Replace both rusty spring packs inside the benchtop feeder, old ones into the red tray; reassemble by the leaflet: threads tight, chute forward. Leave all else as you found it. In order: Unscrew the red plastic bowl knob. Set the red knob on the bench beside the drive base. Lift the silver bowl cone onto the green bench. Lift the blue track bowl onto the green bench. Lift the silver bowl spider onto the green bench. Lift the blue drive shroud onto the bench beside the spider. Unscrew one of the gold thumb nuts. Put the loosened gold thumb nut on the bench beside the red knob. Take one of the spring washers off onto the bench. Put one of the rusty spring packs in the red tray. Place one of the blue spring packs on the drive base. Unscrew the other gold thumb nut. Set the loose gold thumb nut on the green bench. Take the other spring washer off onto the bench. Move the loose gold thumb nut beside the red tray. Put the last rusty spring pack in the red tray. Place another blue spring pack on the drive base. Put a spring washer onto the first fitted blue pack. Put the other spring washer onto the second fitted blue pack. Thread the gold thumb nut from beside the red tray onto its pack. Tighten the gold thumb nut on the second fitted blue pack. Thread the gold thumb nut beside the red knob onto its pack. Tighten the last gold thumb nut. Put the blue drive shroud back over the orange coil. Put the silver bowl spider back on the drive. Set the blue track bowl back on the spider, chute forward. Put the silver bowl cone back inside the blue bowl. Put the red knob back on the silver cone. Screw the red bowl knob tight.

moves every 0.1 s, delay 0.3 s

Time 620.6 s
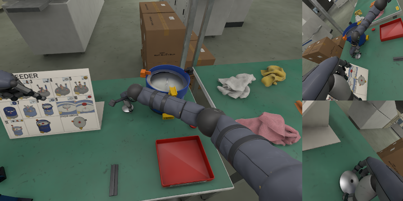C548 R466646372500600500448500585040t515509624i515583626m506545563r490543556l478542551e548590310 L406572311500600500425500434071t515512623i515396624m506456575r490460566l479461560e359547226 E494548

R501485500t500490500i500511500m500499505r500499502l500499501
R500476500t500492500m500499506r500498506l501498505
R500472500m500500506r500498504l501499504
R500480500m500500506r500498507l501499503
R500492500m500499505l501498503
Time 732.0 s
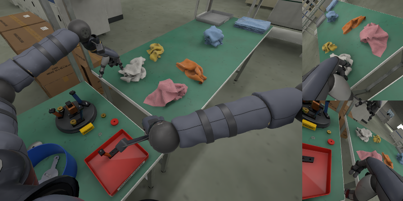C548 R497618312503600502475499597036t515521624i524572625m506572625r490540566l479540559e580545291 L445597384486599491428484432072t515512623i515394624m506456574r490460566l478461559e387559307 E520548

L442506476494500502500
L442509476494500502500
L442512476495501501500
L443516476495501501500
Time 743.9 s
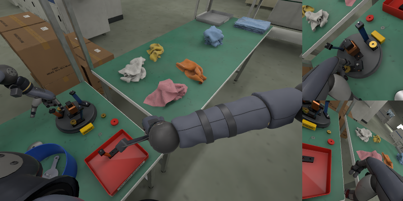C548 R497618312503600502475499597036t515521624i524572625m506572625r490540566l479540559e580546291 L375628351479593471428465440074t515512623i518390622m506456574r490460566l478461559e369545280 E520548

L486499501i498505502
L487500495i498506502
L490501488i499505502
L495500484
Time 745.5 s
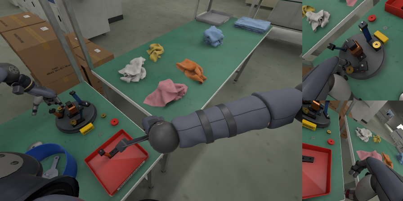C548 R497618312503600502475499597036t515521624i524572625m506572625r490540566l479540559e579546291 L374628354480594471428466440073t515512623i519392623m506456574r490460566l478461559e370547282 E520548

L490500488i497504501
L496500485i499506503
L503500484i501509504
L510500485i504509504
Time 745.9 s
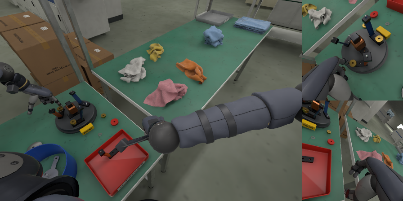C548 R497618312503600502475499597036t515521624i524572625m506572625r490540566l479540559e580546291 L369628353480594472428466439076t515512623i513387620m506456574r490460566l478461559e370546282 E520548

L516500487i506507504
L522501492i507502502
L519498504i505497500
L517500512i503495499
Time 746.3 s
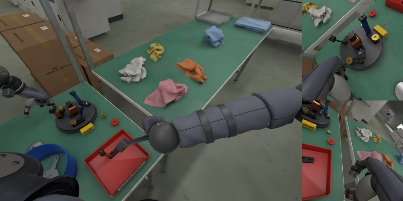C548 R498618312504600502475499597036t515521624i524572625m506572625r490540566l479540559e580546291 L371628347480594471429466439069t515512623i513400625m506456574r490460566l478461559e370542278 E520548

L510502518i500494498
L503502520
L500500513i498497499
Li498498499
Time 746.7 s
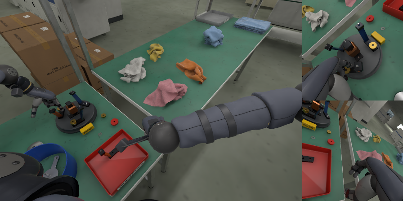C548 R497618312503600502475499597036t515521624i524572625m506572625r490540566l479540559e580546291 L377628351479593471428465440071t515512623i518397625m506456574r490460566l478461559e370545280 E520548

hold
hold
hold
hold
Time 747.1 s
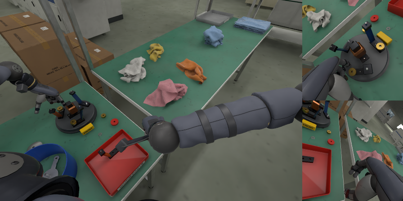C548 R497618312503600502475499597036t515521624i524572625m506572625r490540566l479540559e580546291 L377628355479594471428466440072t515512623i516395624m506456574r490460566l478461559e371548283 E520548

hold
hold
hold
hold
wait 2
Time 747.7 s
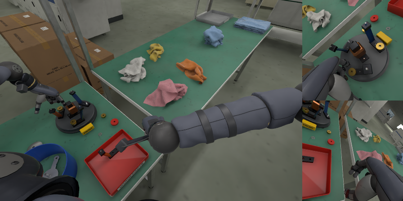C548 R497618312503600502475499597036t515521624i524572625m506572625r490540566l479540559e580546291 L377628355479594471428466440072t515512623i516394624m506456574r490460566l478461559e371548283 E520548

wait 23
L490499501
L481499502
L481500498
L485500492
L490499487
L496499484500501500500i501503501
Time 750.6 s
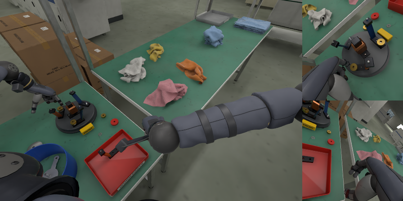C548 R497618312503600502475499597036t515521624i524572625m506572625r490540566l479540559e580546291 L371628355480594471428466440073t515512623i515393623m506456574r490460566l478461559e371548283 E520548

L503500483500501500500i502504502
L510500484i504504502
L517500488i507503502
L520500496i507498500
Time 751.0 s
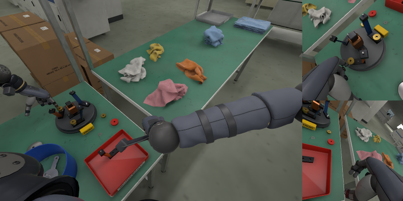C548 R498618311503600502475499597036t515521624i524572625m506572625r490540566l479540559e580546291 L368628350479594472429466439072t515512623i510394623m506456574r490460566l478461559e370544279 E520548

L516499506i504495499
L511500512i502494498
L504500514i500495498
L496500514i500496498
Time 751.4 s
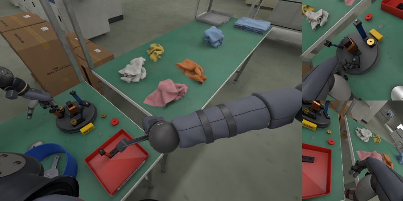C548 R497618312503600502475498597036t515521624i524572625m506572625r490540566l479540559e579546292 L374628348479594472428466440070t516512623i518398625m506456574r490460566l478461559e369542279 E520548

L491499511i499498499
L487499507i499501500
L485500501i498505502
L486500495i498508503
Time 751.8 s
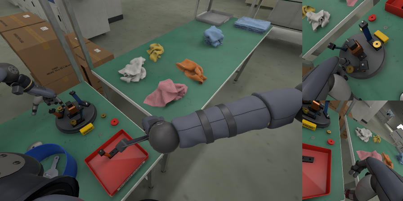C548 R497618312503600502475499597036t515521624i524572625m506572625r490540566l479540559e580546291 L374628354480594472427466440074t515512623i520391622m506456574r490460566l478461559e370547282 E520548

L490500488i497512504
L495501484i498514504
L503500482i501515504
L510500484i502509503
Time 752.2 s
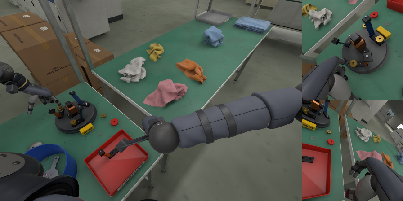C548 R497618311503600502475499597036t515521624i524572625m506572625r490540566l479540559e580546291 L369628353480594472428466439074t516512623i514390622m506456574r490460566l478461559e370546281 E520548

L514499491i501497500
L515500498i500491498
L513500505i500491498
L510500511i500491497
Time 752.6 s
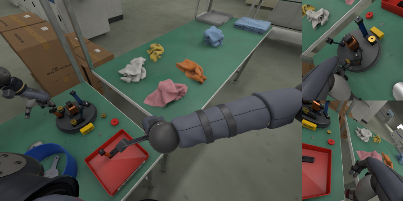C548 R497618312503600502475499597036t515521624i524572625m506572625r490540566l479540559e580546291 L372628348479594472428466440067t516512623i515404626m506456574r490460566l478461559e369542278 E520548

L505499516i499490497
L499499518i498490496
L491499516i497490496
L485500510
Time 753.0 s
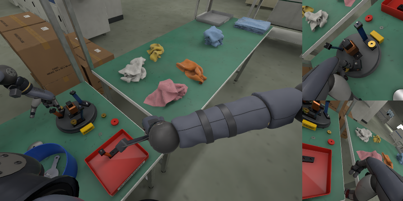C548 R497618312503600502475498597036t515521624i524572625m506572625r490540566l479540559e580546292 L376628350479593471427466441069t515512623i519400626m506456574r490460566l478461559e370544281 E520548

L483501501i497497498
L486500494i497499499
L491499488i498501500
L497499486i500501501
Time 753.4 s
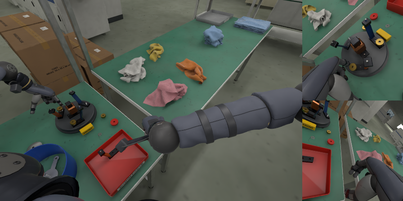C548 R497618311503600502475499597036t515521624i524572625m506572625r490540566l479540559e580546291 L371628354480594472427466440074t515512623i515390622m506456574r490460566l478461559e371547283 E520548

L504500485i503501501
L509500485i505501501
L517501487i506503502e497497492
L523501490i507504503e499502497
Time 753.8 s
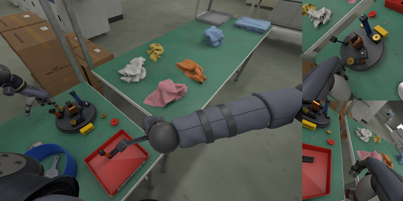C548 R498618311503600502475499597036t515521624i524572625m506572625r490540566l479540559e580546291 L368628350479594472429466438074t516512623i510390621m506456574r490460566l478461559e370543279 E520548

L525499500i508496500
R503500500 L520498511i505492498
L512501521i502493498
L504503522i499497499
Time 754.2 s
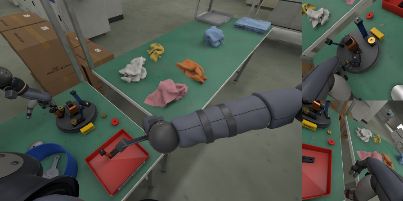C548 R497618312503600503475498597036t515521624i524572625m506572625r490540566l479540559e580545292 L374627348479594472429466439069t516512623i517399625m506456574r490460566l478461559e369542279 E520548

R498500500 L500502512i497498499
L499500503i497500500
hold
hold
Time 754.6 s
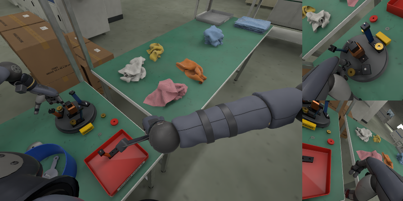C548 R498618311503600502475499597036t515521624i524572625m506572625r490540566l479540559e580545291 L377628354480594471428466440072t515512623i517393624m506456574r490460566l478461559e371547282 E520548

hold
R500500500 L500500500
hold
hold
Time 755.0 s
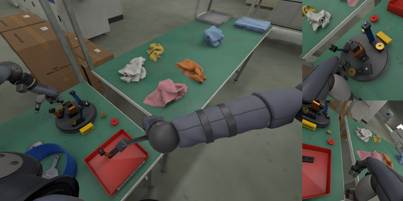C548 R497618312503600502475499597036t515521624i524572625m506572625r490540566l479540559e580545291 L377628355479594472428466440071t516512623i515395624m506456574r490460566l478461559e371548283 E520548

hold
hold
hold
hold
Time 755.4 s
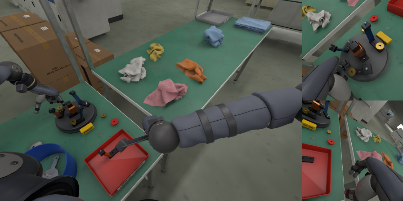C548 R497618312503600502475499597036t515521624i524572625m506572625r490540566l479540559e580545291 L377628355479594472428466440071t516512623i515396624m506456574r490460566l478461559e371547283 E520548

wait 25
L490499501
L481498502
L481499498
L485500491
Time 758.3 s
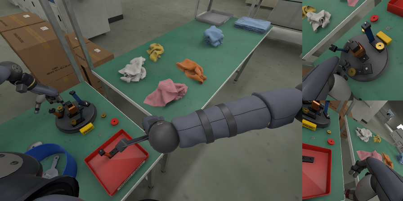C548 R497618312503600502475499597036t515521624i524572625m506572625r490540566l479540559e580545291 L377628355479594472428466440071t516512623i515395624m506456574r490460566l478461559e371548283 E520548

L490499486
L496499483
L504500483
L511500485i505500501
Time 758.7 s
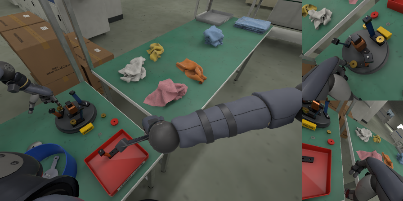C548 R497618311503600502475499597036t515521624i524572625m506572625r490540566l479540559e580545291 L369628353480594472428466440072t516512623i514393623m506456574r490460566l478461559e370546281 E520548

L516500491
L518499498i505495499
L516499506i503493498
R501500501 L512500512i501492497
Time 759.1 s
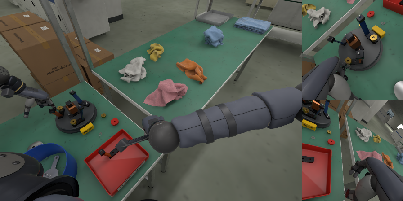C548 R498618312503600502475499597036t515521624i524572625m506572625r490540566l479540559e580545291 L371628348479594472428466439070t516512623i514399625m506456574r490460566l478461559e369542278 E520548

L505501514i500494498
R500500500 L498500514
L491499511
L486499507i498499500
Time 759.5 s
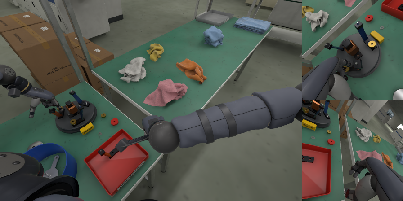C548 R498618312503600502475499597036t515521624i524572625m506572625r490540566l479540559e580545291 L376628350479594472427466440072t516512623i519394624m506456574r490460566l478461559e369544280 E520548

L485500501
L486500495i497504501
L491500489i497506502
L496500485i498509504
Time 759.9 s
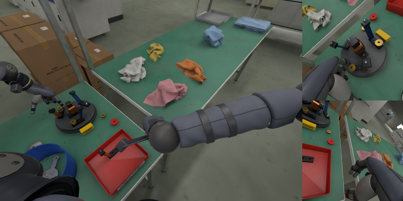C548 R498618312503600502475499597036t515521624i524572625m506572625r490540566l479540559e580545291 L372627354480594472428466440075t516512623i518388622m506456574r490460566l478461559e370547283 E520548

L503500483i500510504
L509500483i504511505
L516500487i506508504
L520500494i506500501
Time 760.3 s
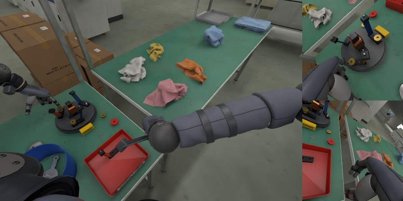C548 R498618311503600502475499597036t515521624i524572625m506572625r490540566l479540559e580545291 L369627351479594472428466439074t516512623i510390621m506456574r490460566l478461559e369543279 E520548

L517499504i502496499
L514501511i501495498
L509502518i499495498
L503502520i499495498
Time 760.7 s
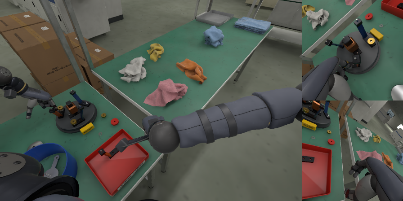C548 R497618312503600502475498597036t515521624i524572625m506572625r490540566l479540559e580545292 L374627348479594472428466440069t516512623i516400626m506456574r490460566l478461559e369542279 E520548

L500501513i498494498
Li499495498
Li499497499
hold
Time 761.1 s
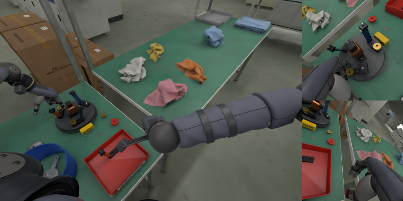C548 R498618312503600502475499597036t515521624i524572625m506572625r490540566l479540559e580545291 L377628355480594472428466440070t515512623i516398625m506456574r490460566l478461559e371547283 E520548

hold
hold
L490499502
L481498502
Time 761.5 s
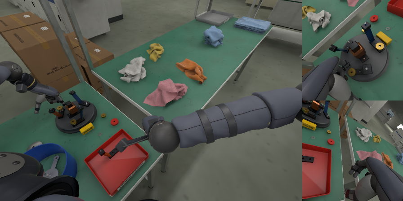C548 R498618312503600502475499597036t515521624i524572625m506572625r490540566l479540559e580545291 L377628355479594472428466440072t515512623i515394624m506456574r490460566l478461559e371547283 E520548

L481499498
L485500491
L490499487
L497499485
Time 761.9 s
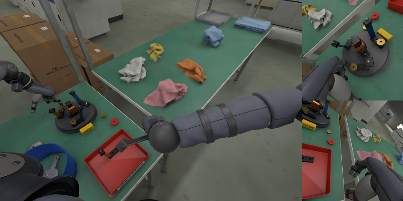C548 R498618312503600502475499597036t515521624i524572625m506572625r490540566l479540559e580545291 L371628355480594472428466440072t515512623i515394623m506456574r490460566l478461559e371548283 E520548

L504500485i503501501
L511500486
L516500492i504497499
L516499499i502495499
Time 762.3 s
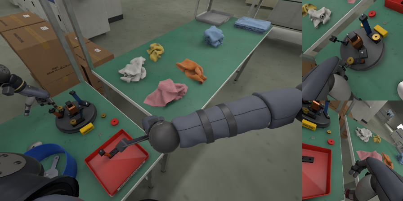C548 R498618312503600502475499597036t515521624i524572625m506572625r490540566l479540559e580545291 L369628349479594472428466440070t515512623i513398624m506456574r490460566l478461559e370543279 E520548

L514499507i501494498
L510500511i499495498
L503500514i498496498
L497500514i498498499
